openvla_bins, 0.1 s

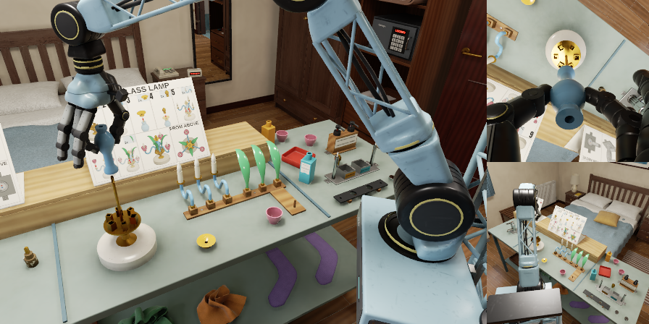R -344 -52 869, -3 86 51, -54 42 -73, 36, tips 0 -31 175, 30 95 176, 0 28 177, -30 94 177. Base. Camera 1651, 1 -84 -54

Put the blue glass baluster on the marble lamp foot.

128 129 129 128 128 128 36 128 128 128 128 128 128 128 128 128 128 128 128 128 128 128
